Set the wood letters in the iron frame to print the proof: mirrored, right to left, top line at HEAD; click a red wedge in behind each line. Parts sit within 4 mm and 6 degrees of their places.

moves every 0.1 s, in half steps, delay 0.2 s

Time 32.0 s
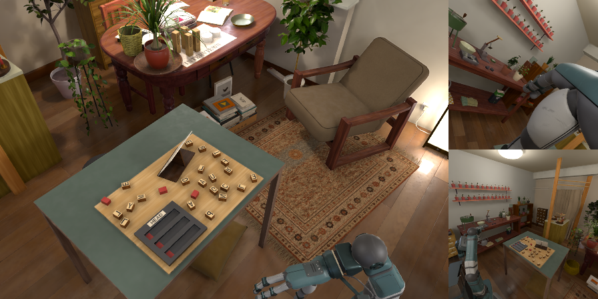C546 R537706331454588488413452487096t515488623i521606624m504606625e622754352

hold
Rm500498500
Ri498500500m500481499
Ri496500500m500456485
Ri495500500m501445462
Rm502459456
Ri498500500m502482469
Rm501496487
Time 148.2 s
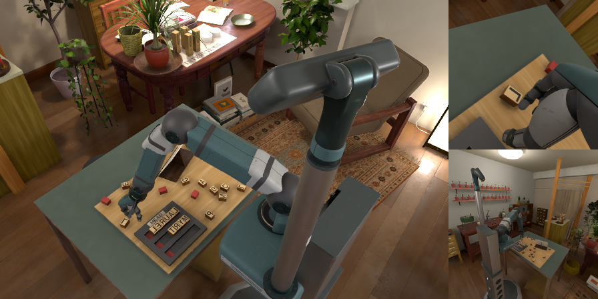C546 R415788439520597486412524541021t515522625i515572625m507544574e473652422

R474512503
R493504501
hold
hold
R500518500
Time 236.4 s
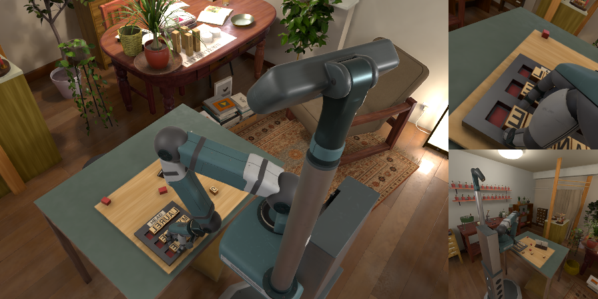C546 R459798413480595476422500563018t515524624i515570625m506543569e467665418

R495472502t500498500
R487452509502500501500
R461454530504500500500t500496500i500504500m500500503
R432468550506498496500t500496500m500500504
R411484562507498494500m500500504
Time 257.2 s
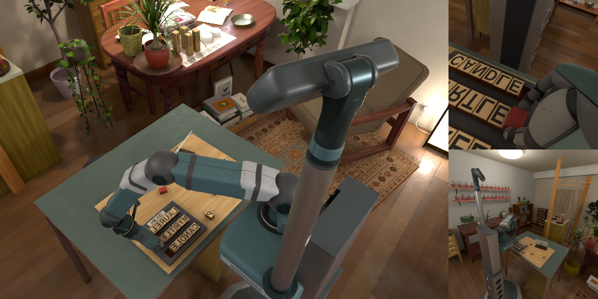C546 R443795416520590539576511436017t515525624i515571625m507544568e462675406

R504504497499500497500
R498508499498500490500
R495510502497500483500
R495508502498500481500
R495506502498500486500
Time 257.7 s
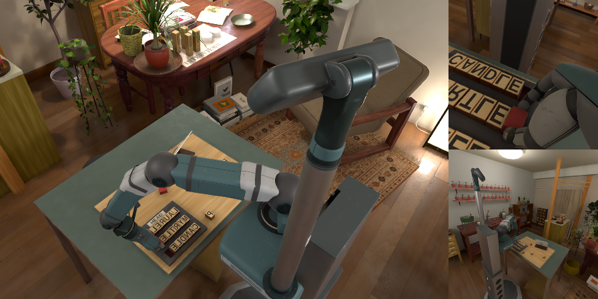C546 R444797416522590538576509436018t515524624i515570625m507544568e462678405

R497502501499500493500
hold
hold
R500500500502502501500t500503500i501497500
Rt500501500i500499500
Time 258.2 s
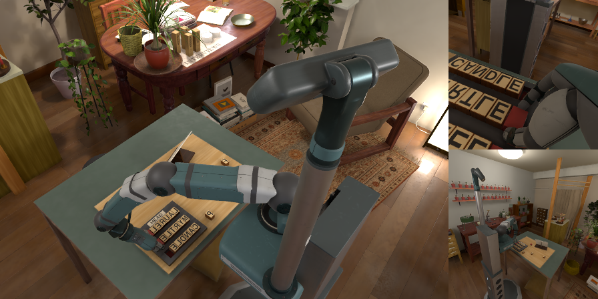C546 R443798416532587537577500436017t515525624i515570625m507544568e461687406

Rt500499500i500501500
R500496500t500497500i500503500
R500480500
R499464502
R492466507502502505500t500499500m500500503
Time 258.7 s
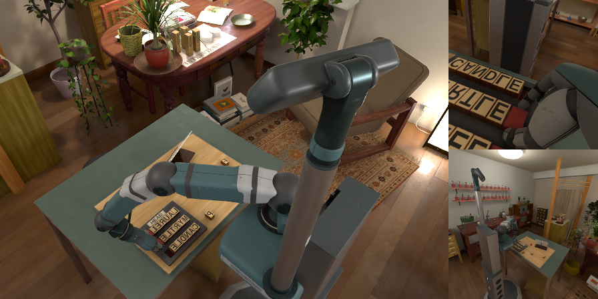C546 R443798416532587538576500435020t515523624i515572625m507544568e461687406

R485478517503504512500t500499500m500500504
R480492524501506516500m500500504
R481504522502504514500t500499500m499500503
R490514513502502510500
R496518503
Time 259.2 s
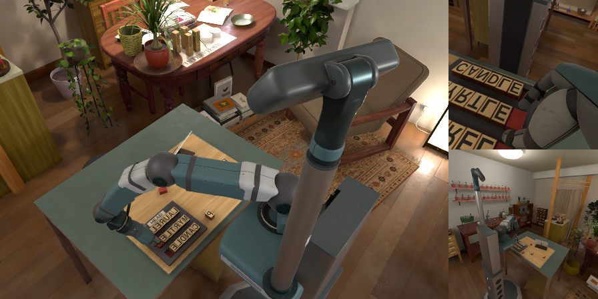C546 R440791419526589538574507433022t515521624i515574626m507544572e462678408

R500516500m500500501
R500512500500500500500
R500510500
R500514500
R498518499
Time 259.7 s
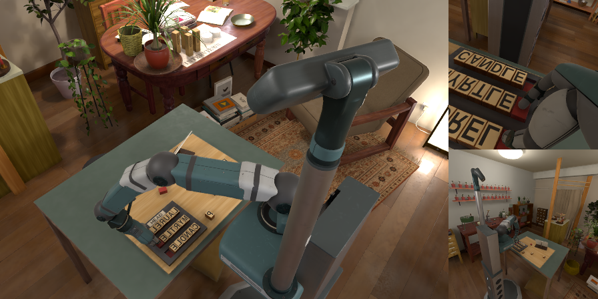C546 R438795421523590538573510432023t515521624i515574625m506543574e462680409

R499522497
R499526497
R500528496
Ri499499501
R501528494
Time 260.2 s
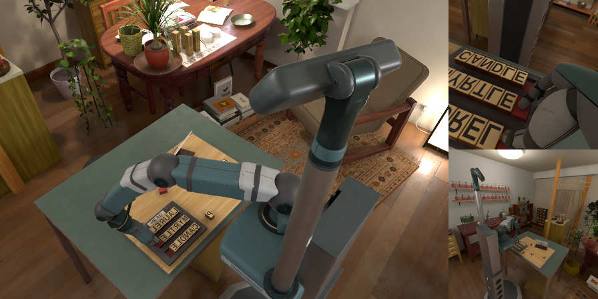C546 R438795421524590537573509433023t515521624i516574625m506543574e462682409

Ri500496501
hold
Ri500495501
R498508486i501495501
R499480493505502504500t500501500i501496501
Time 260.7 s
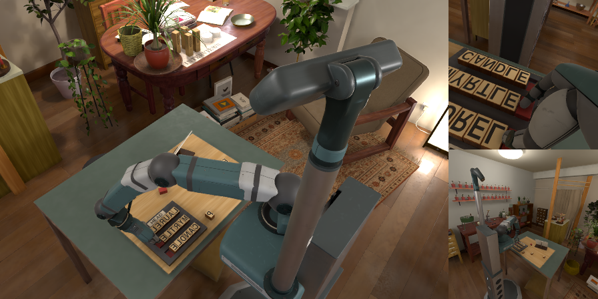C546 R439795423524590537573508432024t515521624i514576625m506543574e462683410

R496462522505508509500t500503500
R496458564503516512500t500501500i500498500
R499474601501522512500
R498492621500524513500
R496500626502524514500
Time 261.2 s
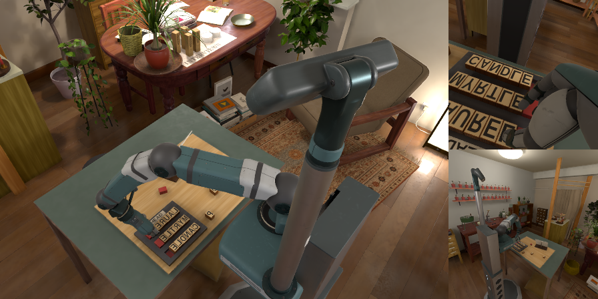C546 R438789430522590536568513428021t515522624i515572626m506543574e464675415

R495500626502522514500
R497500627505520513500
R496502624505520513500
R497510605506516512500
R496518573505510509500
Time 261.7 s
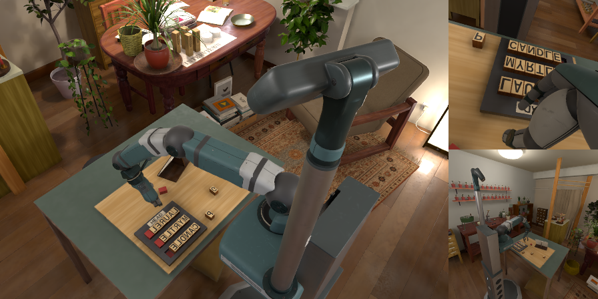C546 R438788464518593533549521415021t515522624i515572626m506543574e472679436

R495516538
R495508511
R496502498502500501500
hold
hold
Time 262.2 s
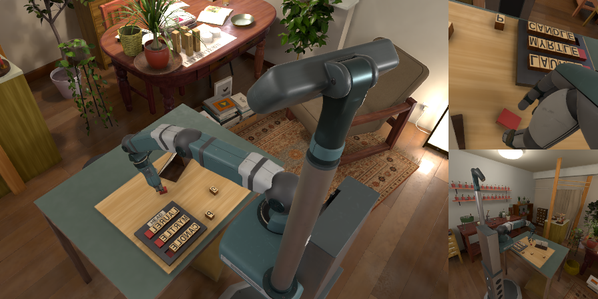C546 R437791482515593534540525412021t515522624i515572626m506543574e477690444

R504518500500500500500
R506536501t500504500i500493499
R508542502
R506536501t500504500i500494500
R504522500t500504500i500496500
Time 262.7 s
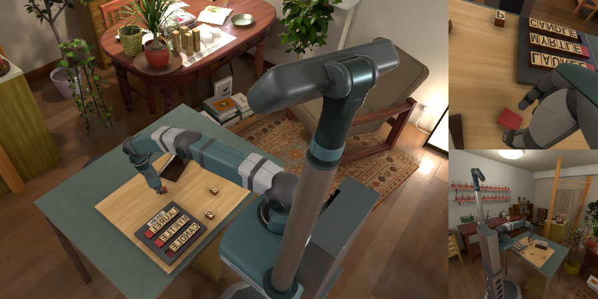C546 R438795481515593534540526412019t515522624i515570626m506543574e477693444

Rt500504500i500502500
Rt500504500
Rt500502499i500496499m500500499
Rt500502499i500494499m500500497
hold
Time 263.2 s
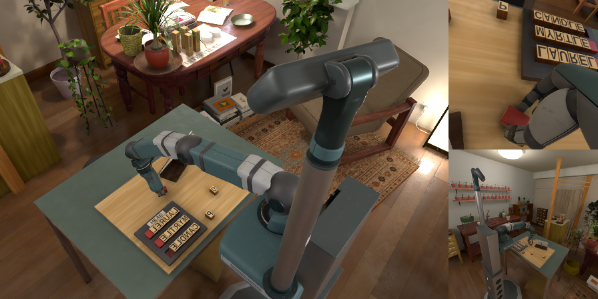C546 R438799482515593534540526412012t515528624i515566625m506544574e477697444

R500496500t500503499m500500497
R500474500m500500497
R497452496503504499500
R482446474516522499500m500500498
R465456448529544496500
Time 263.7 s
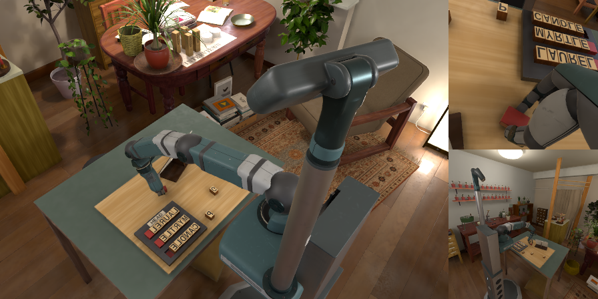C546 R438798482515593534540526412011t515527624i515564625m506544570e477695444

R447476424538564498500
R438496415541576502500
R446508423536574504500
R458518440526562506500
R474530466517542506500
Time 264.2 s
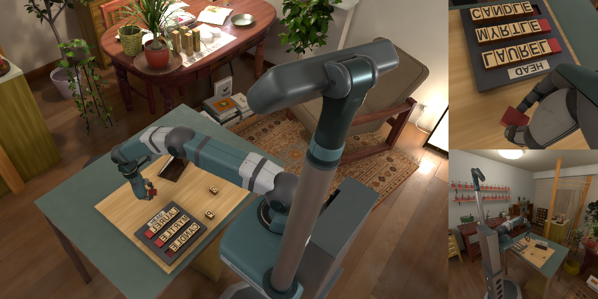C546 R428788467534581547501550413011t515527624i515564625m506544568e471681434

R487538485509522504500
R497542496
R500538500
R501522503500500500500
hold
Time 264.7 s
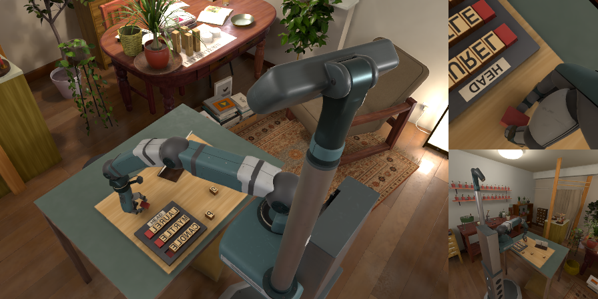C546 R422796457547576544472561426011t515527624i515564625m506544568e468686429

R500500500
hold
R500500500t500502500i500498500
Rt500501500i500499500
Rt500499500i500501500
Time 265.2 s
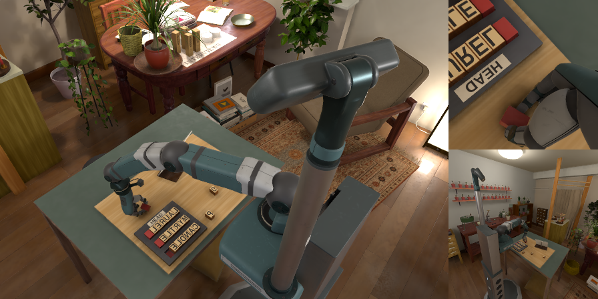C546 R422799457547576544472561426011t515527624i515564625m506544568e468689429

R500498500500498500500t500497500i500503500
R500496500i500506500m500500502
R500496500t500497500m500499503
R500490500i500503500m500499503
R500468500501504503500m500500502
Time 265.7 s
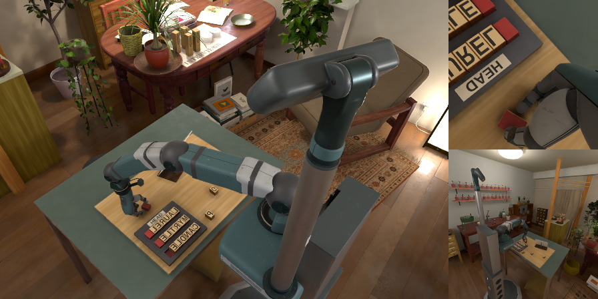C546 R422799458547576545472561426015t515525624i515567625m506544569e468689429

R502450501506512507500t500494500i500506500m500500502
R503452504515538520500t500493500i500507500m500500502
R504466506523564535500m500500502
R505482509523578544500
R506490510517584548500m500501501
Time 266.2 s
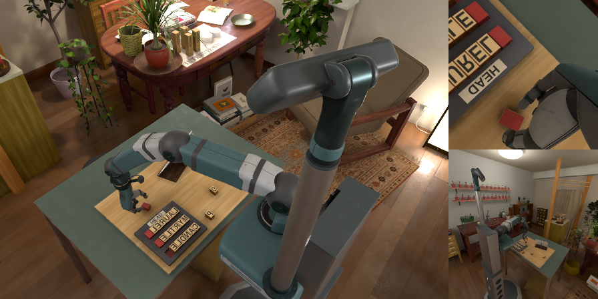C546 R422791458547577543459562434024t515520624i515574625m506543573e469675429

R506496510511584552500
R507496508507582556500
R509498509500580560500
R512502508496574560500
R510514507494554550500
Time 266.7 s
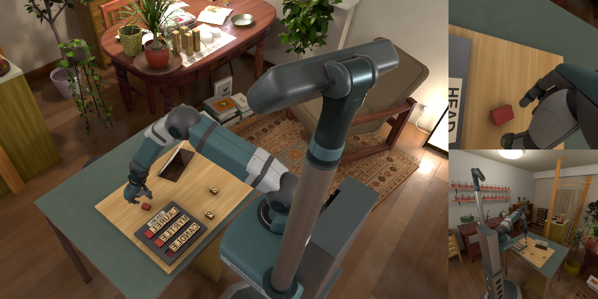C546 R424788459534592522407536496028t515517624i515577625m506544574e475655431

R506524505494536535500
R501520503496518518500
hold
hold
hold
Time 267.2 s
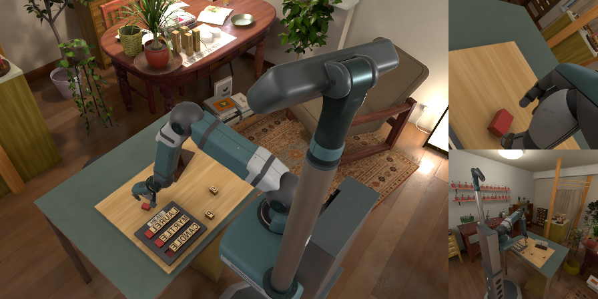C546 R424792460504600509407500538028t515517624i515577625m506544574e477656434

R499514502503496499500
R497528501t501505500i500495500
R498534499503496499500
R498530499503496499500i500495500
R498518499t500503500i500495500
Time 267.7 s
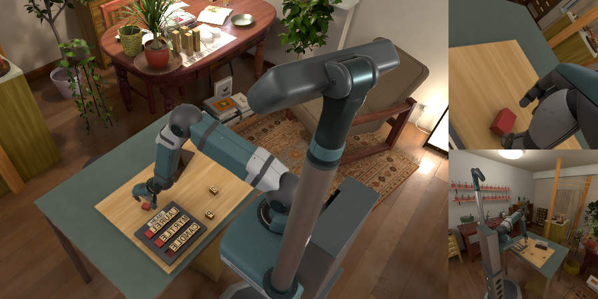C546 R424795460504599510407500537027t515518624i515576625m506544574e476659434

Rt500503500i500495500
R500500500i500495500
Rt499500500i500499500
Rt500503500i500497499m500500498
Rm500500497
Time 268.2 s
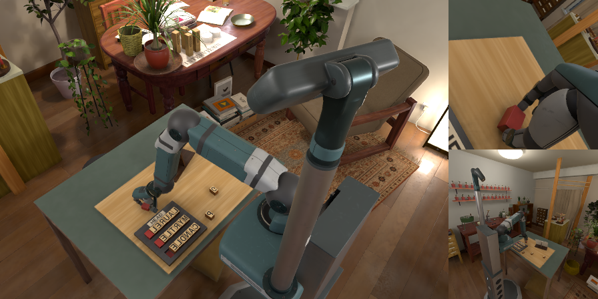C546 R424799460504599511406500535019t515522624i515569626m506544574e475663435

R500500500497504501500t500505499i500496499m500500497
R503500504482528509500m500500497
R504502506467552518500t501504499m500500497
R506504507461564526500
R507504508464564529500
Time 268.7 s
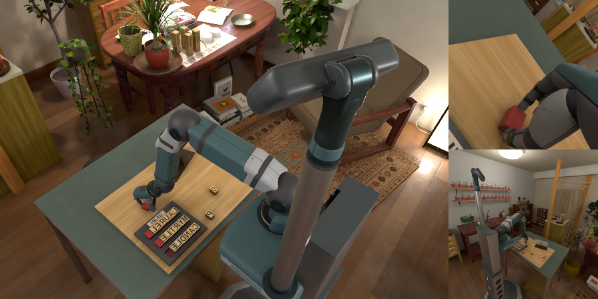C546 R424799460500600502412499548018t515523624i515569625m506544570e475663435

R508504506468560534500
R510504502471554537500
R510504502474548541500
R511502501480540537500
R504476502493514514500
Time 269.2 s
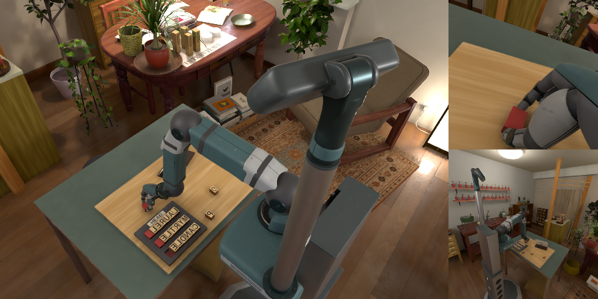C546 R424800461465592480450500586018t516523624i515569625m507544569e476666438

R499450497508486488500
R507442477512474475500
R523454451509472476500
R538472425504476482500
R548488408499482488500
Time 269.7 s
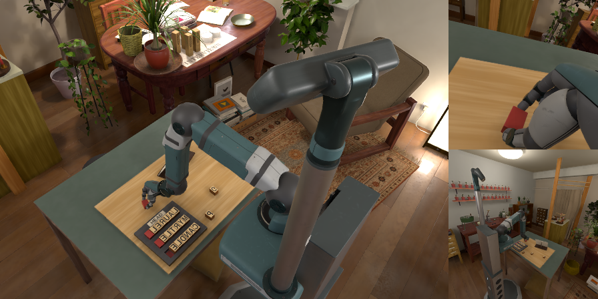C546 R427790458465591479449500586018t516523624i515569625m507544569e477659437

R554496400497484492500
R553500397496484494500
R553500397496482494500
R553502397497482492500
R553504399497480492500
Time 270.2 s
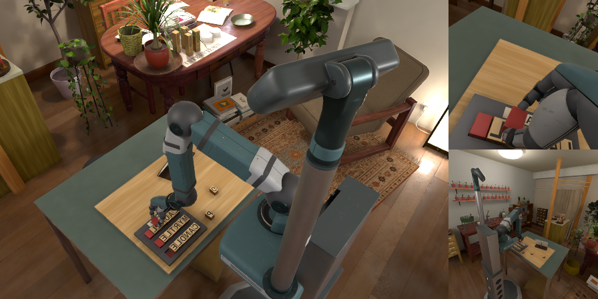C546 R441788433478594474436506576018t516523624i515569625m507544569e476650427

R549506402497478492500
R537514422498482495500
R524520449497488496500
R512516475t499504500m500500499
hold
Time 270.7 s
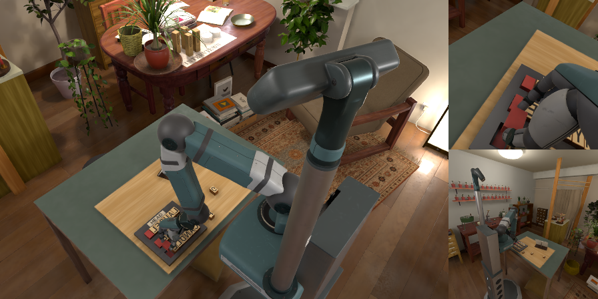C546 R454790410488595470424511564018t516523624i515569625m507544569e471651415

hold
hold
R502508501497504501500
R504516502496506503500
R504520502
